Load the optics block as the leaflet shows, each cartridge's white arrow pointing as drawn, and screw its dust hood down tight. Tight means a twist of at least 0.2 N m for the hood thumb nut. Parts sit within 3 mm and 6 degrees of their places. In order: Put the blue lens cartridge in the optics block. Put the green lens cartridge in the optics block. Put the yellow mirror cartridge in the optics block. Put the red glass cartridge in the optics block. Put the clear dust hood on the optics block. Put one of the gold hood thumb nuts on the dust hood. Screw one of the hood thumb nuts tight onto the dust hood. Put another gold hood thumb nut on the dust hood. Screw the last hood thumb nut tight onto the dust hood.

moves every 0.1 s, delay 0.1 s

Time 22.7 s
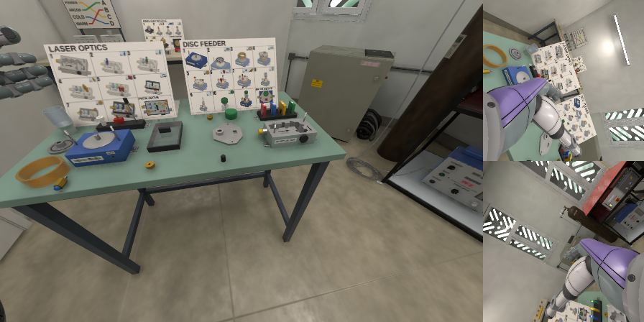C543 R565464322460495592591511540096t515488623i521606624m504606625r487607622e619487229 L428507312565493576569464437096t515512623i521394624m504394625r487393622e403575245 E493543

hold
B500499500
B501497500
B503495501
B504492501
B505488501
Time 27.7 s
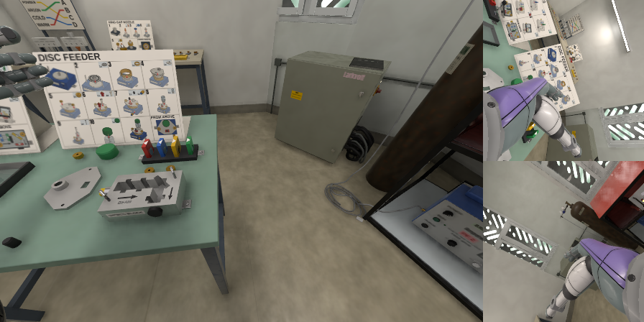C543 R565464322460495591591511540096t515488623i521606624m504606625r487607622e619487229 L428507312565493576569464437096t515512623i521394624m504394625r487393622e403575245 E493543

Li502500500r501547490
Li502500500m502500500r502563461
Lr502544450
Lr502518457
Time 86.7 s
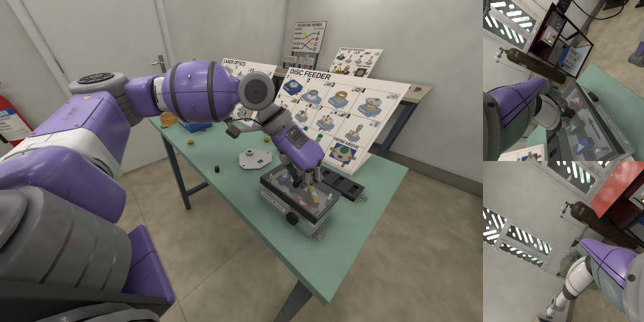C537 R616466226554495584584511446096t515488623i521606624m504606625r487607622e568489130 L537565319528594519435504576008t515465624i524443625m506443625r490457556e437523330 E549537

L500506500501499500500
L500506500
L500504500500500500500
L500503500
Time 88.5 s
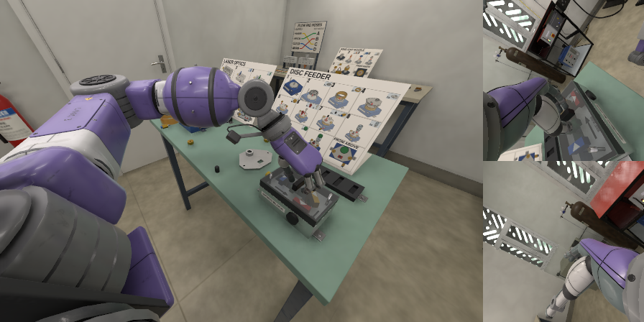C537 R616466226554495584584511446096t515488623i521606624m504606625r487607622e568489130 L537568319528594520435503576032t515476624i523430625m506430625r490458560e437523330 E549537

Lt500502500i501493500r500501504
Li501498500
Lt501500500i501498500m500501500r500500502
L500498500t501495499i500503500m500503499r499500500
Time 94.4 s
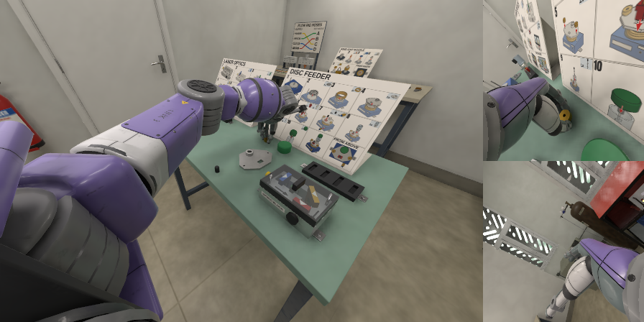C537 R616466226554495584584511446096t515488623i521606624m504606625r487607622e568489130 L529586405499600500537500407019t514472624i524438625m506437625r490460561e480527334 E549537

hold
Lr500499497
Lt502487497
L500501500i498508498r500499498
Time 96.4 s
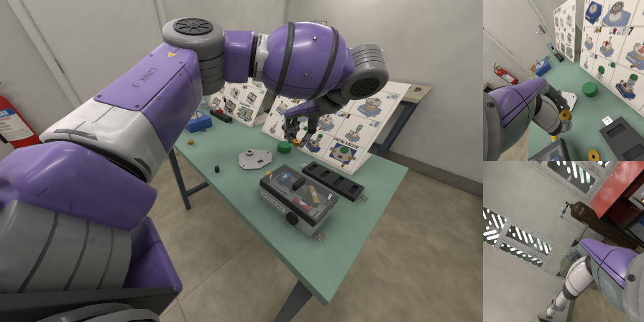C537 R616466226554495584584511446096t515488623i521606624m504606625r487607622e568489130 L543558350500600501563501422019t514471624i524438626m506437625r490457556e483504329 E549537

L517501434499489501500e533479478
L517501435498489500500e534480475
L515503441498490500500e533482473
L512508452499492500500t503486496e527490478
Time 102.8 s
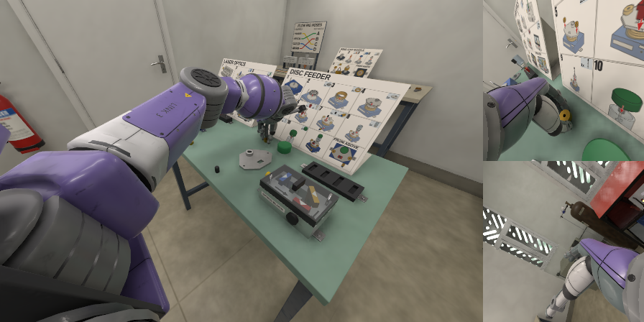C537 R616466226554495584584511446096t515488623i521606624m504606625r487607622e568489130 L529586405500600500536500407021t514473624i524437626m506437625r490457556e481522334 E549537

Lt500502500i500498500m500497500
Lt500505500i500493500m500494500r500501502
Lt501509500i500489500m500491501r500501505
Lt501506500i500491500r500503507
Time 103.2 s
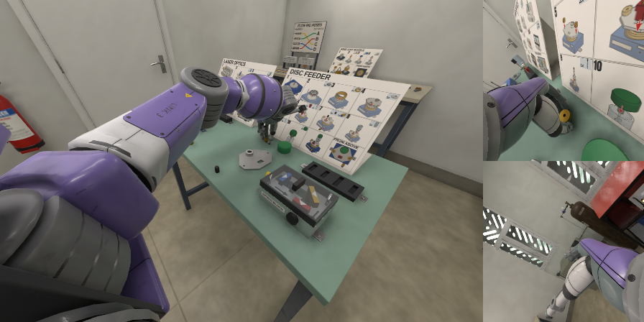C537 R616466226554495584584511446096t515488623i521606624m504606625r487607622e568489130 L529586405500600500536500407030t514476624i524432626m506432625r490457557e481522334 E549537

Li500496500r500502507
hold
Lr500500503
hold
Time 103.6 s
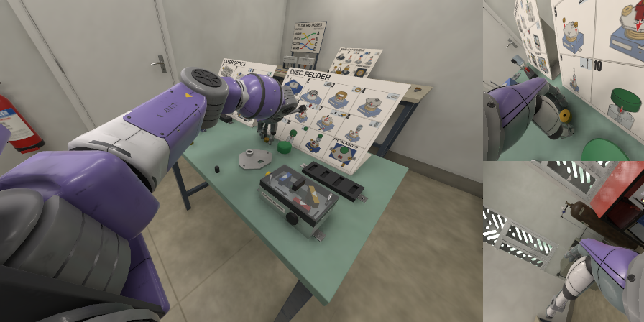C537 R616466226554495584584511446096t515488623i521606624m504606625r487607622e568489130 L529586405500600500536500407041t515481624i524426626m506426626r490460565e481522334 E549537

hold
L500498500
L500488500e499491499
L499476500
L500464500
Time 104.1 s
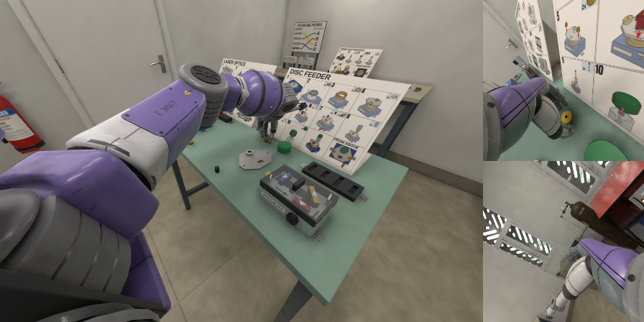C537 R616466226554495584584511446096t515488623i521606624m504606625r487607622e568489130 L529583405500600500536500407041t515481624i524426626m506426626r490460566e481521334 E549537

L500457499
L501455496500504500500
L504456490500510500500e487477498
L509470477500524500500e471480500
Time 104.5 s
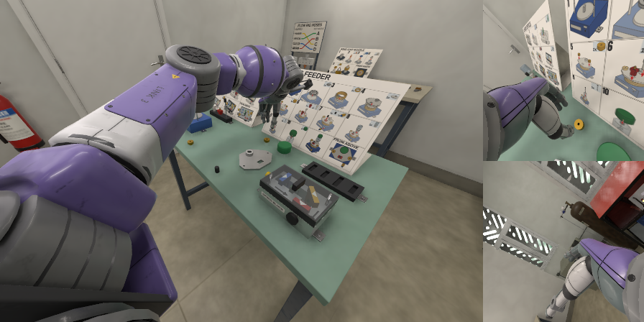C537 R616466226554495584584511446096t515488623i521606624m504606625r487607622e568489130 L529564404500600500532500405041t515481624i524426626m506426626r490460566e479513333 E549537

L515487464500537501500e459495503
L518496457500545500500
L519499453499549500500
L520500451499551500500
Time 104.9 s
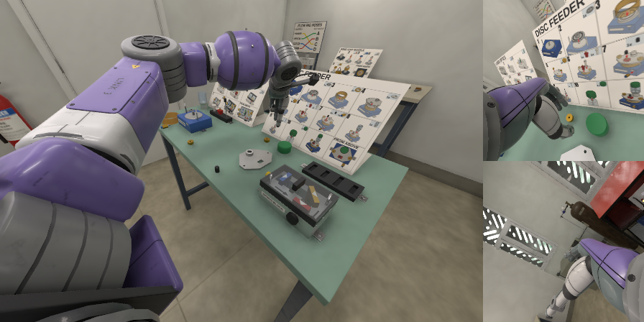C537 R616466226554495584584511446096t515488623i521606624m504606625r487607622e568489130 L536558388499600501476501403041t515481624i524426626m506426626r490460566e463509333 E549537

L520500451499551500500
L520501451499551500500e488506500
L520501451498551500500e495505500
L521501452498550499500e505506502
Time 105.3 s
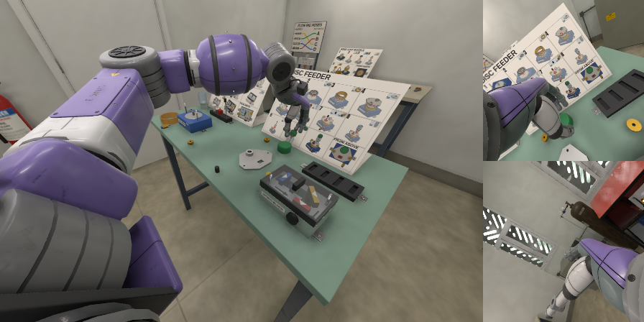C537 R616466226554495584584511446096t515488623i521606624m504606625r487607622e568489130 L545558367499600501415499447041t515481624i524426626m506426626r490460566e453513333 E549537

L521501452499550499500e513507503
L521501452499550500500e522506503
L520502453499550500500e530506503
L520503453498549500500
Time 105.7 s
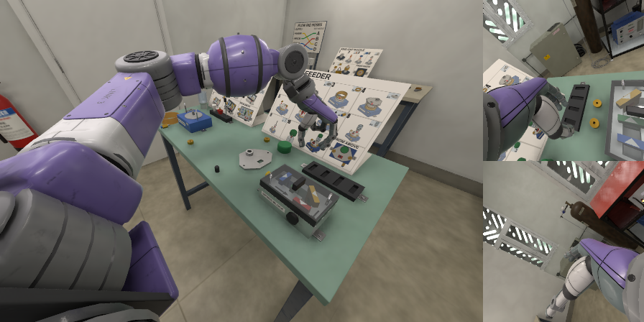C537 R616466226554495584584511446096t515488623i521606624m504606625r487607622e568489130 L554558346499600501402499519041t515481624i524426626m506426626r490460566e458514334 E549537

L520507455498547500500
L514519468499533500500
L507531483499517500500
L502537494499506500500e507514501
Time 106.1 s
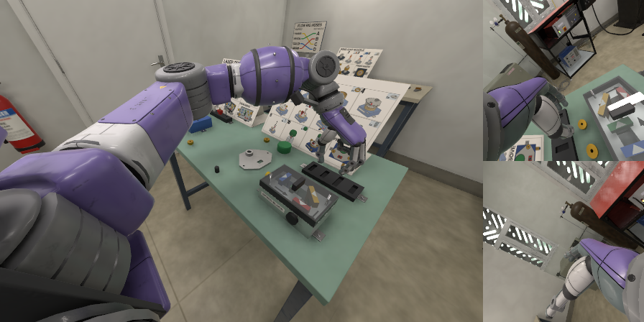C537 R616466226554495584584511446096t515488623i521606624m504606625r487607622e568489130 L561564330500600501429499570041t515481624i524426626m506426626r490460566e473519335 E549537

L500536499e502512501
L500527500
L500518500
L500509500
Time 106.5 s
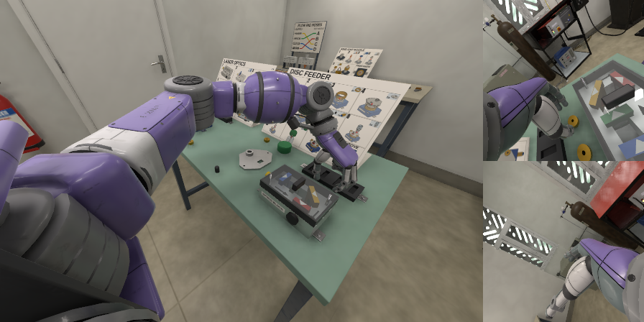C537 R616466226554495584584511446096t515488623i521606624m504606625r487607622e568489130 L561577329500600500431500572041t515481624i524426626m506426626r490460566e475524335 E549537

hold
hold
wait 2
L500506500
L500512500
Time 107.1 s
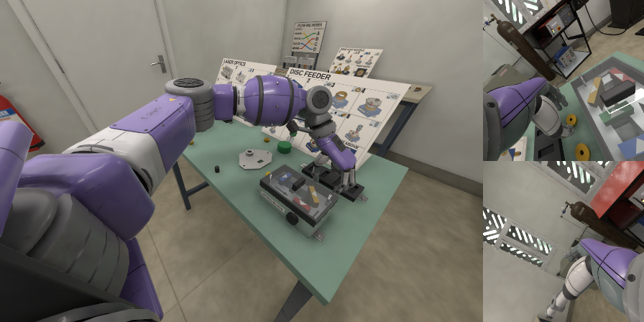C537 R616466226554495584584511446096t515488623i521606624m504606625r487607622e568489130 L561578329500600500430500572041t515481624i524426626m506426626r490460566e475526335 E549537

L500514500
L500512500
L500511500
L500508500
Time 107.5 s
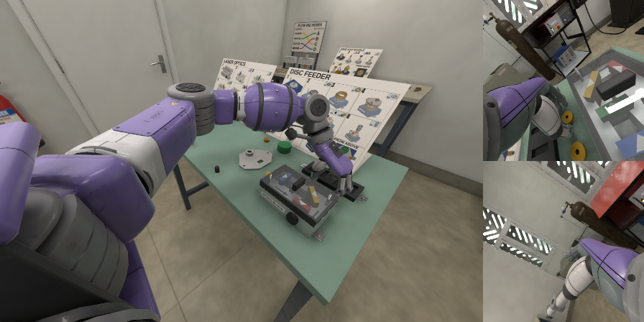C537 R616466226554495584584511446096t515488623i521606624m504606625r487607622e568489130 L561583329500600500430500572041t515481624i524426626m506426626r490460566e475528335 E549537

hold
L500501500
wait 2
Lt500495500i500506500m500506500
hold
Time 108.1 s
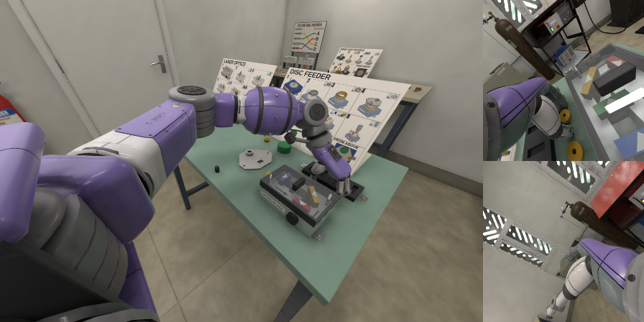C537 R616466226554495584584511446096t515488623i521606624m504606625r487607622e568489130 L561586329500600500430500572041t515481624i524426626m506426626r490460566e475529335 E549537

Lt500495500i500507499m500506499
Lt500496500i500507499m500506499
Lt500496500i500506500m500505500
Lt500496500m500504500
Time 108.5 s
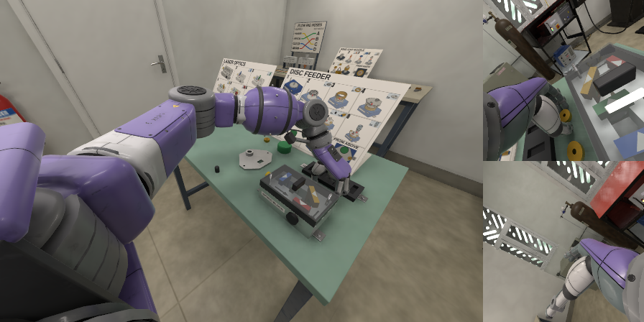C537 R616466226554495584584511446096t515488623i521606624m504606625r487607622e568489130 L561586329500600500430500572027t515476624i524434625m506434625r490460566e475529335 E549537

Lt500496500i500504500m500504500
Lt500496500i500506500m500505500
Lt500497499i500502499m500501499
Lt500491497i499504498m500503498r500500498
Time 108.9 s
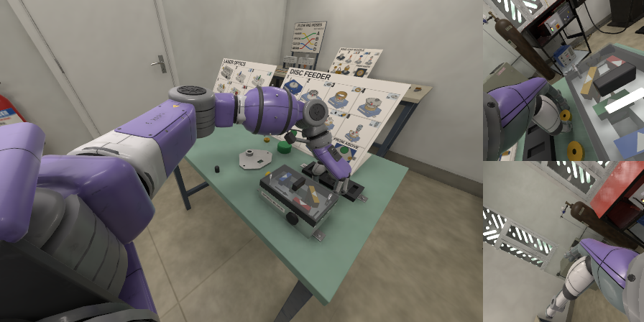C537 R616466226554495584584511446096t515488623i521606624m504606625r487607622e568489130 L561586329500600500430500572020t515473625i524438626m506438626r490460566e475529335 E549537

Lt501485495i498505497m500505497r500500497
Lt501486496i498506498
L500500500i499507498m500506498r500500497
Li499508498r500500497
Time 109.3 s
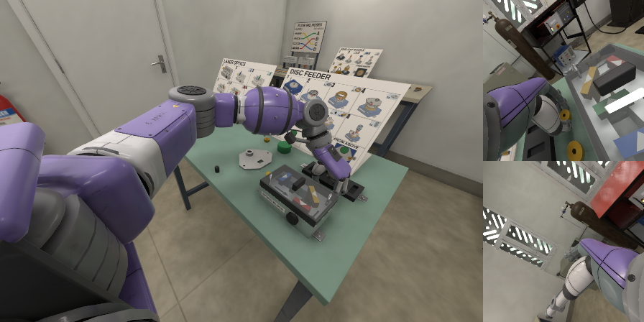C537 R616466226554495584584511446096t515488623i521606624m504606625r487607622e568489130 L561586329500600500430500572019t515471624i524438625m506438625r490460564e475529335 E549537

hold
Lr500500497
hold
hold
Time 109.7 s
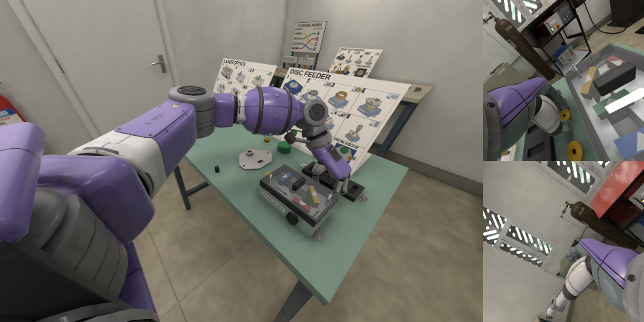C537 R616466226554495584584511446096t515488623i521606624m504606625r487607622e568489130 L561586329500600500430500572018t515471624i524438625m506438625r490460560e475529335 E549537

L500501500m500507497r500499498
hold
L500495500
L500486500m500506498r500499499
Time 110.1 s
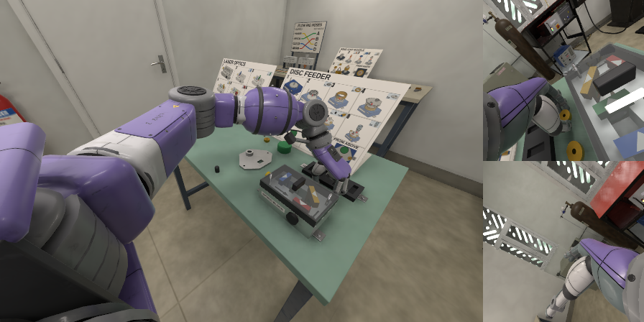C537 R616466226554495584584511446096t515488623i521606624m504606625r487607622e568489130 L561586329500600500430500572018t515471624i524439625m506438625r490459557e475529335 E549537

L500475500e499486500
L500464500e498481499
L500457499500498500500e497479499
L500454499500494500500
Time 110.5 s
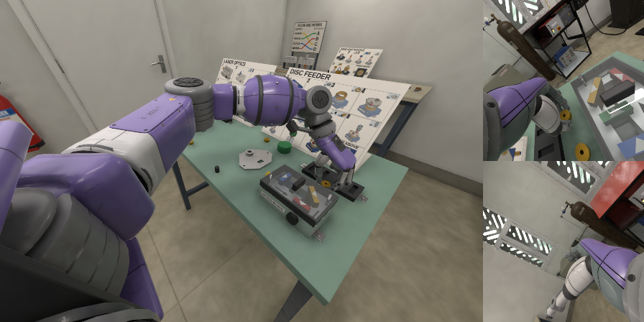C537 R616466226554495584584511446096t515488623i521606624m504606625r487607622e568489130 L561576329500600500430500572018t515471624i524439625m506438625r490458556e475525335 E549537

L498462496500482501500
L497473494500467500500
L496486492500459500500
L496494491500456500500e475480496
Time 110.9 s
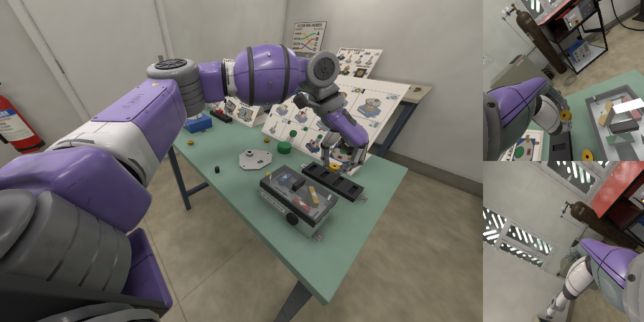C537 R616467226554495584584511446096t515488623i521606624m504606625r487607622e568489130 L560560328500600501414499550018t515471624i524439625m506438625r490458556e468517335 E549537

L497499491500458500500e483479495
L497499491500457499500e492485496
L497499491499457499500e503496499
L496500491499454500500e514499500
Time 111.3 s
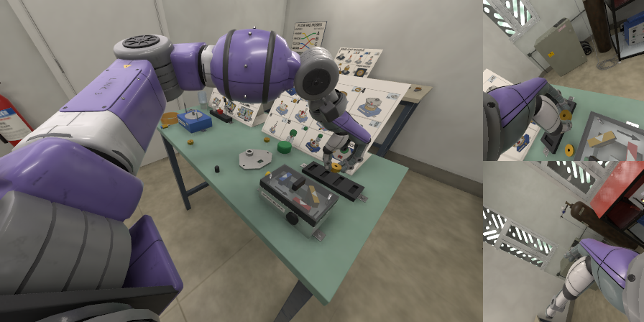C537 R616466226554495584584511446096t515488623i521606624m504606625r487607622e568489130 L559558324499600501401499488018t515471624i524439625m506438625r490458556e461508333 E549537

L497500491500451500500
L497500491501450500500
L497500490500450500500
L496500490500451500500e546483487
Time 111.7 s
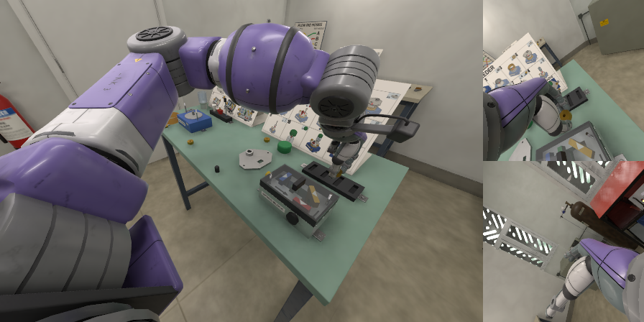C537 R616466226554495584584511446096t515488623i521606624m504606625r487607622e568489130 L557558321500600500426500433018t515471624i524439625m506438625r490458556e470505332 E549537

L496500491500451501500e546481483
L496500491500451501500t502487497m499507497r500499499e546485480
L496501490500451501500e542487479
L496500489500450501500e539486476
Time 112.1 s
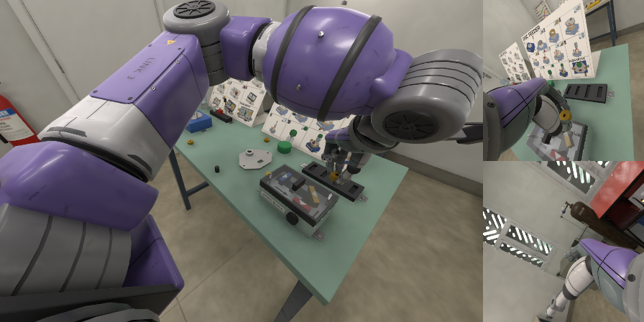C537 R616466226554495584584511446096t515488623i521606624m504606625r487607622e568489130 L555558316501600500499500400018t515471624i524439625m506438625r490457556e489499326 E549537

L496500490500451502500e533483474
L497504491499457501500e526488478
L497508492500464500500e520496485
L498511496500479501500e512499491
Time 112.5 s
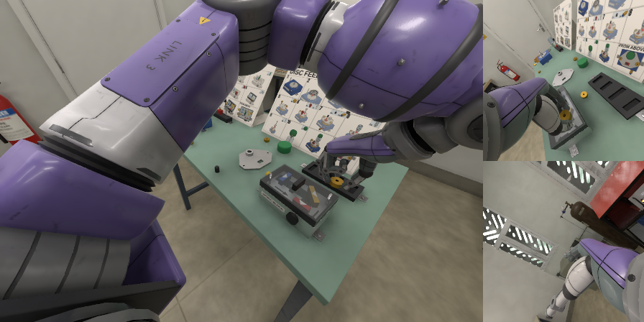C537 R616466226554495584584511446096t515488623i521606624m504606625r487607622e568489130 L554559312500600500565500424018t516471624i524439625m505438625r490457555e503493316 E549537

L500511499499492501500e507498494
L500506500
L500502499
hold
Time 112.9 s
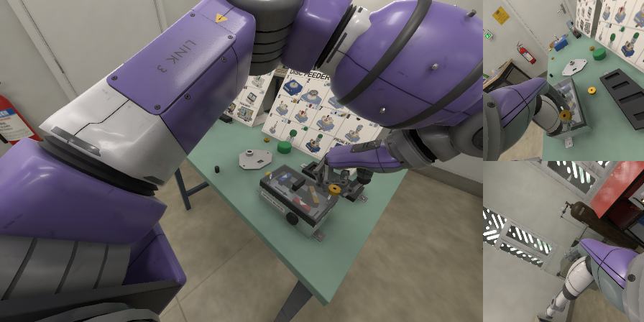C537 R616466226554495584584511446096t515488623i521606624m504606625r487607622e568489130 L553563311500600500578500438018t516471624i524439625m505438625r490457555e506492313 E549537

L500500500
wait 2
L500500501
L500501501
L500502501
L500502500
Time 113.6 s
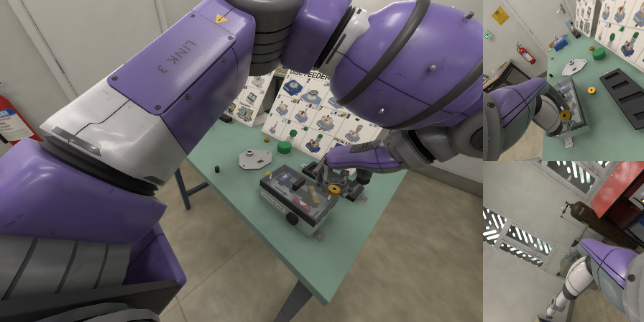C537 R616466226554495584584511446096t515488623i521606624m504606625r487607622e568489130 L553564311500600500578500438018t516471624i524439625m505438625r490457555e506493314 E549537

L500503500
L500503500
L500503500
L500503500
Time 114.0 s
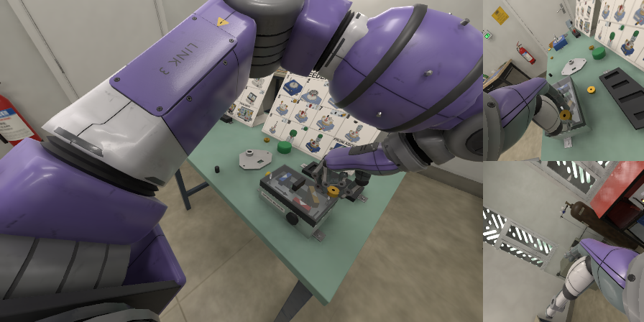C537 R616466226554495584584511446096t515488623i521606624m504606625r487607622e568489130 L553565311500600500578500438018t516471624i524439625m505438625r490457555e507493314 E549537

hold
Lt500487497i499507498m500505498
L500500500
hold
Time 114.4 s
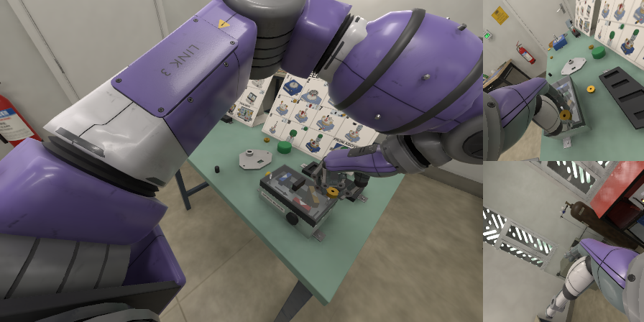C537 R616466226554495584584511446096t515488623i521606624m504606625r487607622e568489130 L553566311500600500578500438018t516471624i524439625m505438625r490457555e507494314 E549537

hold
L500502500
L500504500
L500504500
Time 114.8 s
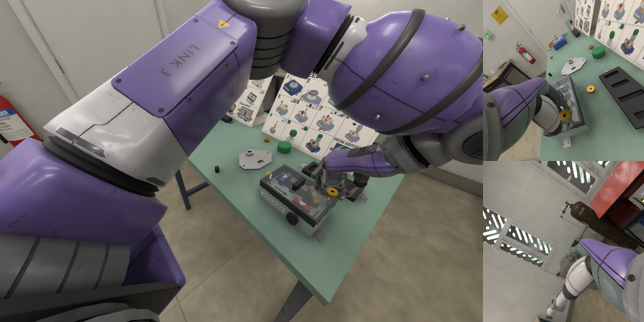C537 R616466226554495584584511446096t515488623i521606624m504606625r487607622e568489130 L553566311500600500578500438018t515471624i524439625m506438625r490457555e507494314 E549537

L500504500
hold
hold
hold
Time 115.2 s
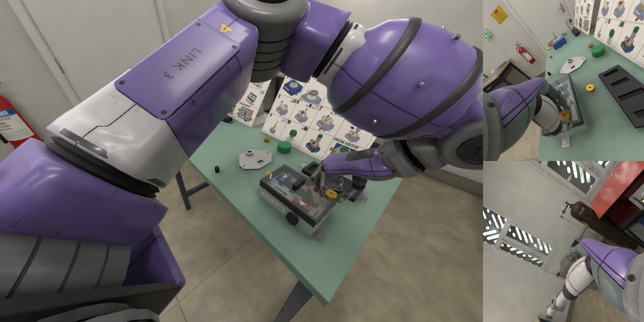C537 R616466226554495584584511446096t515488623i521606624m504606625r487607622e568489130 L553568311500600500578500438018t515471624i524439625m506438625r490457555e507495314 E549537

L500493499
L500485500
L500479501500503500500
L500477502500510500500
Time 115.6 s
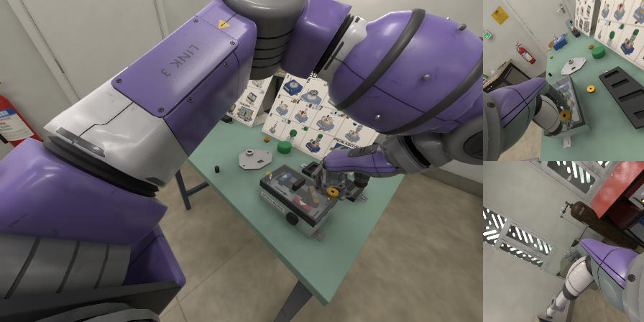C537 R616466226554495584584511446096t515488623i521606624m504606625r487607622e568489130 L553565311500600500578500437018t515471624i524439625m506438625r490457555e506493314 E549537

L502485504500525500500
L504495508500540500500e479491507
L504500509500547500500e473493511
L503500509500548500500e467506521
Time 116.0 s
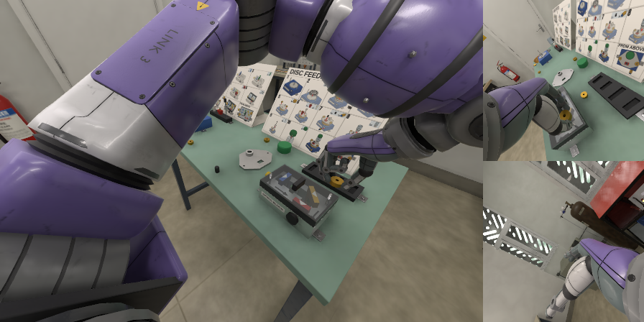C537 R616466226554495584584511446096t515488623i521606624m504606625r487607622e568489130 L554558313500600500551500414018t515471624i524439625m506438625r490457555e500489315 E549537

L504499509500548499500e463519528
L504500509500548499500e459526529
L504500509500547500500e457529526
L503500509500548500500
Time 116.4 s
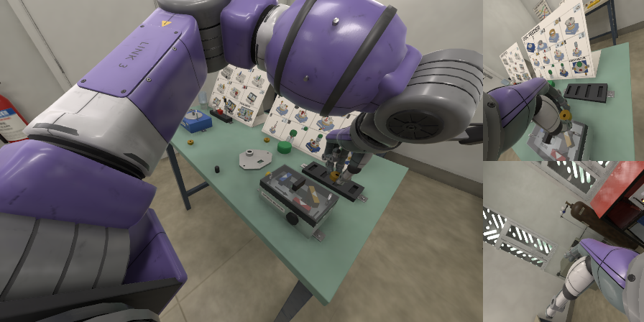C537 R616466226554495584584511446096t515488623i521606624m504606625r487607622e568489130 L556558317500600500481500402018t515471624i524439625m506438625r490457555e485495325 E549537

L503500510500549499500
L504500510500548499500
L504501510500547500500e468517506
L504501510499546500500e477515504
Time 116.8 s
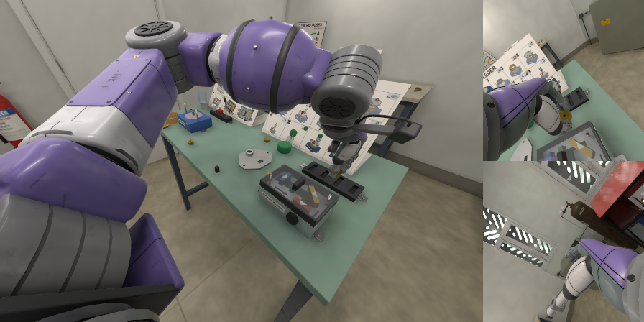C537 R616466226554495584584511446096t515488623i521606624m504606625r487607622e568489130 L558558321500600501420500440018t515471624i524439625m506438625r490457555e467506332 E549537

L504499509499544500500e488516504
L504499509499543499500e498513503
L504500509499542500500e509519504
L504500509499545500500
